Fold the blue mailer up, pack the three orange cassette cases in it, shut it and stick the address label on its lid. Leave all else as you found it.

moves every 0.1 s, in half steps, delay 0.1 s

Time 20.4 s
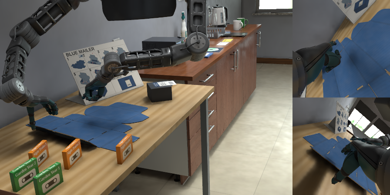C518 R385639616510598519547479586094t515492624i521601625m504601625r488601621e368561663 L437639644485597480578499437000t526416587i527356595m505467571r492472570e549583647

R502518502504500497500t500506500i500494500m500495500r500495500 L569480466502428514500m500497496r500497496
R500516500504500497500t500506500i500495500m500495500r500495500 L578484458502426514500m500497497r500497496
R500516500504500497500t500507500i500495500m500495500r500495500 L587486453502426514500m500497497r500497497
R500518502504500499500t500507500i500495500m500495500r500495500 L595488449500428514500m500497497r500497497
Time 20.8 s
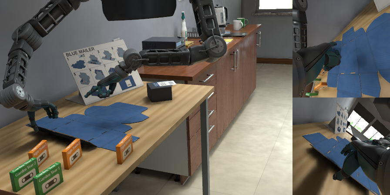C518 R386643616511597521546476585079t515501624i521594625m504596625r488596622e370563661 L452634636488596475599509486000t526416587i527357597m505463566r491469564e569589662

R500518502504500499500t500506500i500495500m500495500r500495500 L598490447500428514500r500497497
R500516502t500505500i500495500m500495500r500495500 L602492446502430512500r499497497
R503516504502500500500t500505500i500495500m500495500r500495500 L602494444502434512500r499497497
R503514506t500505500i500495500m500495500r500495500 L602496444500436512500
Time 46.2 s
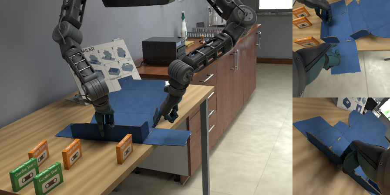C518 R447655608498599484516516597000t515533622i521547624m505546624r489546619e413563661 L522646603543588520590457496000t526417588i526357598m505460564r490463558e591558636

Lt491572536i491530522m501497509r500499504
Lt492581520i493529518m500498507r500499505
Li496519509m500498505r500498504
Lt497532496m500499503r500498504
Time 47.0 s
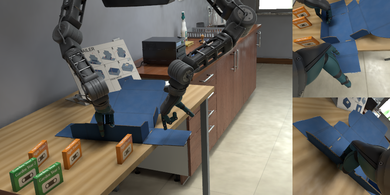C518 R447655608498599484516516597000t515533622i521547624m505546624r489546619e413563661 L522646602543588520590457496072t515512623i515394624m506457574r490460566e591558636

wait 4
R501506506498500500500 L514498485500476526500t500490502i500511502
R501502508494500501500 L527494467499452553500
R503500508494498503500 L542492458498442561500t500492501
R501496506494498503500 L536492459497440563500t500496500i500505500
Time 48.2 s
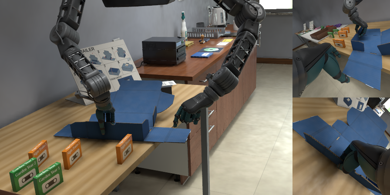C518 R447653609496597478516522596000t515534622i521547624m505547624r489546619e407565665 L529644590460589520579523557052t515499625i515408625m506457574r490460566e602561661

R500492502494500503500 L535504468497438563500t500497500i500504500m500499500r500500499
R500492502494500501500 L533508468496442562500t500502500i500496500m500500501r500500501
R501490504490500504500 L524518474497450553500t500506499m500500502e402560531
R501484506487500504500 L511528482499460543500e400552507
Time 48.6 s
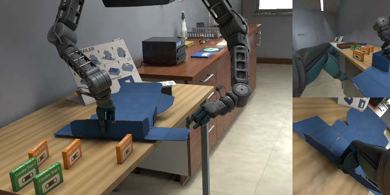C518 R447651610495597475515526595000t515534622i521547624m505547624r489546619e406565666 L534643583424565496538548579045t515494625i515413626m506456574r490460565e589572672

R504480510483498505500 L495548495500478526500e411536477
R504478511481498507500 L480562503500492512500e435520450
R503486508487500504500 L469542507501500506500e461510464
L463516510503502504500e478506492
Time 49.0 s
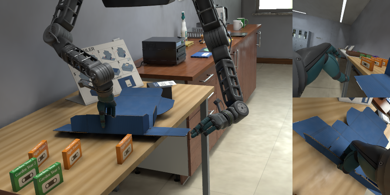C518 R448647611491593464514537592000t515534622i521547624m505547624r489546619e400566670 L533652580414548481511554584051t515498624i515408626m506457575r490460566e571580668

R500500500 L460506513503504504500
L462504513503504504500
R500500500 L477502508
L492500503500500502500
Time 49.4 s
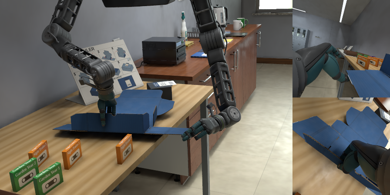C518 R448646611491592462514539591000t515534622i521547624m505547624r489546619e399566671 L524654583412545484511553584051t515498624i515408626m506457575r490460566e566581667

hold
hold
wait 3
Rt502529487 L500500498
hold
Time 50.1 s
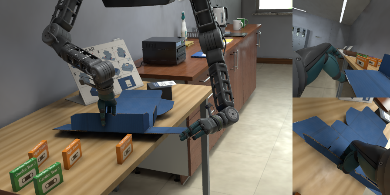C518 R448646612491592462514539591000t515534622i521547624m505547624r489546619e399566671 L524654583412544484511553584051t515498624i515408626m506457575r490460566e566581667

hold
hold
R496522490514498498500 L493480505501500506500
R493544483527498491500 L483462509500500512500
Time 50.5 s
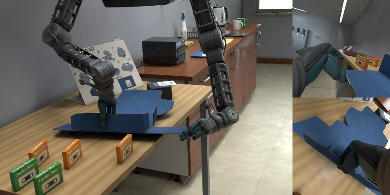C518 R447648611492594466514535593000t515534622i521547624m505547624r489546619e401566670 L523652584411543484510553584051t515498624i515408626m506457575r490460566e566581668

R495548481529500489500 L479456508500500514500
R495542485525500492500 L473458509503498516500
R496526490515500495500 L455466520511496516500
Rt504531485i498479489m500493495r500499500 L438476529517496515500
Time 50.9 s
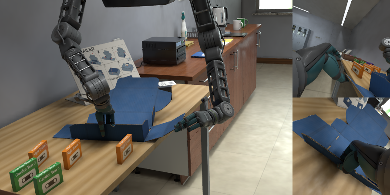C518 R447655608498599484516516597000t515534622i521547624m505547624r489546619e411564663 L518644585408535484504552585051t514498624i515408626m506457575r490460566e566581675

L436488539518498513500t502500500e488502549
L445498544520498511500e492498546
L459512556519498505500t503500501e494496550
L469520566516498497500
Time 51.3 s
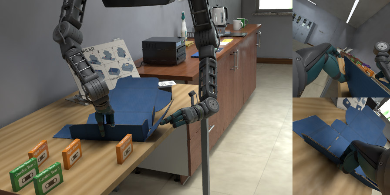C518 R447655608498599485516515598000t515534622i520547625m503547623r489545620e413564661 L505642595405529487498538593048t515495625i515408626m506457575r490460566e563581688

L483524576509498492500t502504500
L497516580500498490500
L508516580496496489500
L514518579493494485500
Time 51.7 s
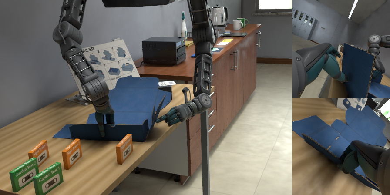C518 R447655608498599485516515598000t515534622i520547625m503547623r489545620e413564661 L504647612408536486499535594050t515498625i515408626m506457575r490460566e562578702

L515520579489494482500e490476561
L521520578486492480500t502502500e487476557
L523522577488492480500e481476554
L518520572489492482500t499496500i500504500m500500499e486476547
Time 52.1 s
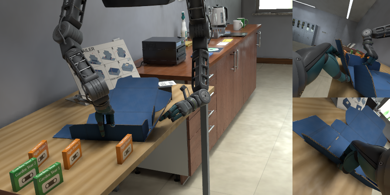C518 R447655608498599485516515598000t515534622i520547625m503547623r489545620e413564661 L508652628415548477500543590052t517499625i515408626m506457575r490460566e559573715

L498512549492496489500t499489501i501510501m500500497r500500497e497484527
L476504524497498496500t499481500i501517500e504494510
L464500512t499503500i500497500m500500501r500500501e505498503
L465498510500502502500i500491499r500500502
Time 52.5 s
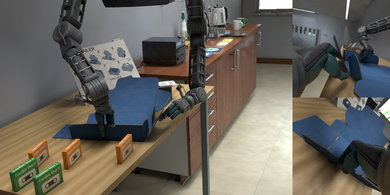C518 R447655608498599485516515598000t515534622i520547625m503547623r489545620e413564661 L505653635418551473500547588034t516487625i515419626m506457572r490460564e559571718

L476492490506504513500i500486499
L482486469515506526500i501491499
L489484457518508531500
L486484456516510534500
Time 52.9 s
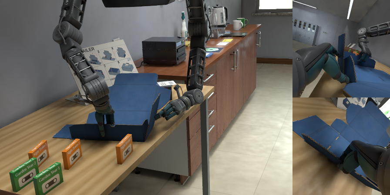C518 R447655608498599485516515598000t515534622i520547624m503547623r489545620e413564661 L501651632412542479497540592056t513501624i514405625m506457574r490460566e560572715

L484484454516508534500t503495500
L483480458514508532500t503493501i501501500
L489470473500510522500t504491501i501502500
L498458488482514513500t504490501
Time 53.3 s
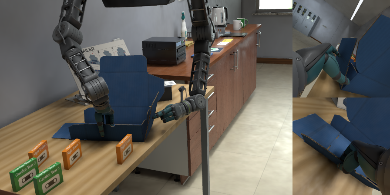C518 R446655608498599484516516597000t516533622i520547624m503546623r489545620e413564661 L499647624403523489496529596059t514504624i515404625m506457574r490460566e563577705

L502454498473514509500t503488501i501503500
L502456500473512507500t502489500i501504500
L489474504483508505500t502491500
L471496509494504503500t501493500
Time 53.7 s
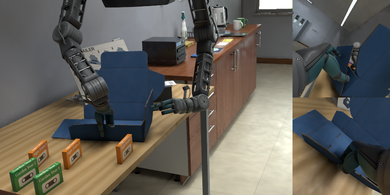C518 R446655608498599484516516597000t516533622i520547624m503546623r489545620e413564661 L498638624401516496503545589050t517497624i515407625m506457574r490460566e566577702

L461510511506504501500i501502501
L465518506516506497500t499497501
L478524500526508496500t498498501e511502484
L489530496530510495500t498500501
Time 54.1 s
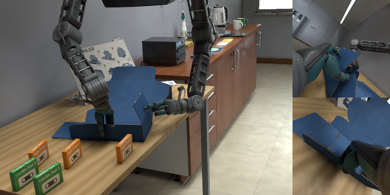C518 R447655608498599484516516597000t516534622i520547624m503546623r489545620e413564661 L491641626401516502508536593047t517495624i517408625m506457574r490460566e564578700

L500532498528508497500t498500500
L504528501522504500500t498499500
L505520503
L505514503508500497500
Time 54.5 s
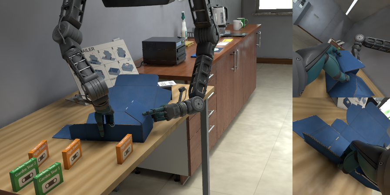C518 R446655608498599484516516597000t516534622i520547624m503546623r489545620e413563661 L491644626401515507511523597051t516496625i520405625m506457574r490460566e566578697

Lt498499500i495506500
Lt498500500i494506500
L505506503t498500500i493507500
L511494506499492496500i492508501
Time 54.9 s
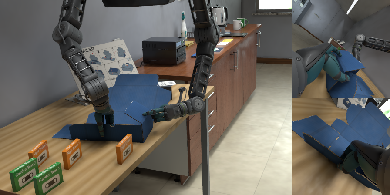C518 R446655608498599484516516597000t516534622i520547624m503546623r489545620e413563661 L491645626401515507511523597051t516497624i520405625m506457574r490460566e566578697

L519484507495482495500t498500500i492508501
L527488505495480493500i494508500
L535498500494482491500i497505500
L540512497494484489500t501501500i499502500
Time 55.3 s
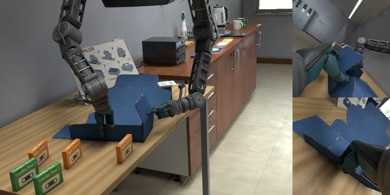C518 R446655608498599484516516597000t516534622i520547624m503546623r489545620e413563661 L497642625402520493499527596048t513497624i512413626m506457574r490460566e565576706

L540520497494486487500i499500500
L535532502493488485500i500499500e495500505
L528542509493488483500
L520538525495484483500i501498500
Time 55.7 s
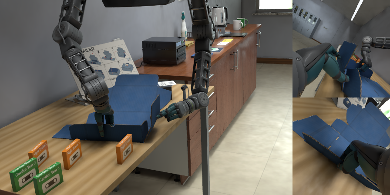C518 R446655608498599484516516597000t516534622i520547624m503546623r489545620e413564661 L503648625406529484494532595049t515498624i512412626m506457574r490460566e564575707

L517528540497480482500
L515522552497478484500i502498500e474480547
L513516551498480486500i502498500e481480542
L508508533498488490500e488486526
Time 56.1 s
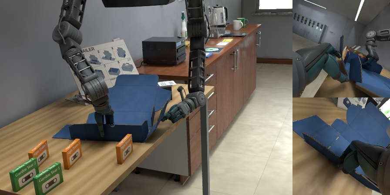C518 R446655608498599484516516597000t516534622i520547624m503546623r489545620e413564661 L507654633413539470484536592050t515498624i513410626m506457574r490460566e558573714

L504502513e495494509
L504500501500498500500
hold
hold
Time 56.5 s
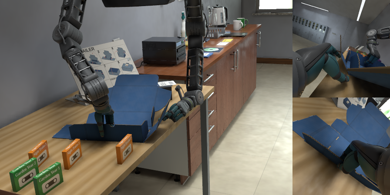C518 R446655608498599484516516597000t516534622i520547624m503546623r489545620e413563661 L508655635415541466481537591051t514498624i515408626m506457574r490460566e556571718

L487502504500502502500e505504493
L473504507501502506500e506508489
L469504507e500508490
L471502507501500504500e497504492
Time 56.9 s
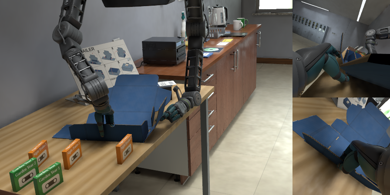C518 R446655608498599484516516597000t516534622i520547624m504546623r489545620e413564661 L504655636414539467481536591051t514498624i514408626m506457574r490460566e557572717

L473500509i501500500e497502494
L475500506500502500500e497502496
L484492499500504502500
L492484487501504508500i501502500
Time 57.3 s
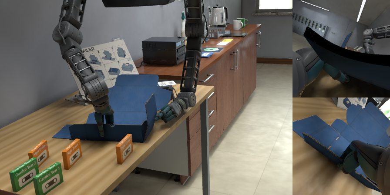C518 R446655608498599484516516597000t516534622i520547624m503546623r489545620e413563661 L498655637414538467481536591051t514498624i515407625m506457574r490460566e556573715

L497480480502504510500e499502496
L496478478502504510500t501499500e497504496
L496482476504506511500e497506492
L495486472504506511500t502497500e494508487
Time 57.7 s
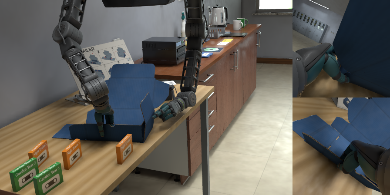C518 R446655608498599484516516597000t516534622i520546624m504546622r489545620e413564661 L497651633410532470481533593053t514501624i515409625m506457574r490460566e557573715

L493486469502504512500
L493488471502504512500t502495501
L495492483503502508500t501494501i500499499
L499496492t501494501
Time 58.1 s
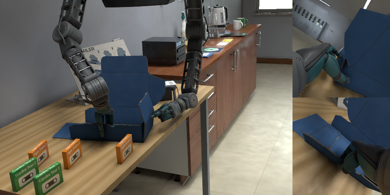C518 R446655608498599484516516597000t516534622i520547624m504546622r489545620e413564661 L496648627407525475482529594054t515501624i515409625m506457574r490460566e557575711

Lt501493501
Li500499500
L500496498496502501500t501493501
L501480496489512504500t501493501i500500501
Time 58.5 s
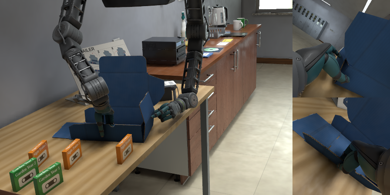C518 R446655608498599484516516597000t516533622i520546624m504546622r489545620e413563661 L496648627406525475482528594053t515500624i515408624m506457574r490460566e557575711

L505462495479520508500
L511452494473526509500
L507454495475526508500
L492474499485516505500
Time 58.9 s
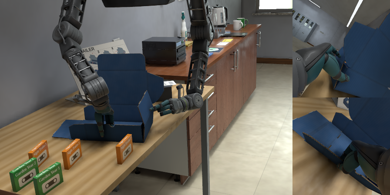C518 R446655608498599484516516597000t516533622i520546624m504546622r489545620e413564661 L496639627402517487495542591051t516498625i515407625m506457574r490460566e562576707

L473498507e496506489
L461510511506504501500i501501501
L464516504516508499500t500496500
L475524498524508498500i500501500
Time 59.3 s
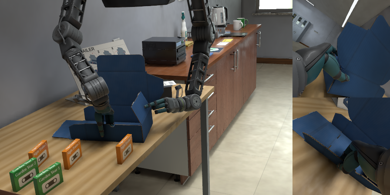C518 R446655608498599484516516597000t516533622i520546624m504545622r489545620e413564661 L491639628402516493500542591050t516497625i515408626m506457574r490460566e563577704

L487532496528508497500t499497500
L498532498526506500500t499498500
L504528501522504500500
L504518501514502500500
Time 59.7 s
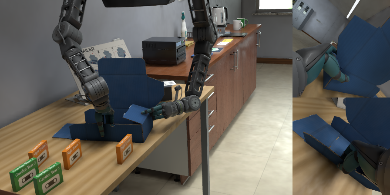C518 R446655608498599484516516597000t516534622i520546624m504545622r489545620e413564661 L489645629401516502505524597051t514498624i518409626m506457573r490460566e565578700

hold
L504506499504498499500i496499499
hold
R503512506t502524491i499484492m501496498 Lm500500502
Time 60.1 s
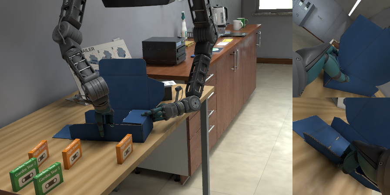C518 R446655608498599484516516597000t516534622i520546624m504545622r489545620e413564661 L489645629401516502506522597050t515498624i518410626m506457573r490460566e565578700

R503506506t501509498i500494498m500499500 Li495498499
R503498506t500499500i500501500m500501500r500501500 Li494498499
R503490506t500497500i500503501m499503500r500504500
R505480503498502500500t500497499i500506501m499506500r500506500
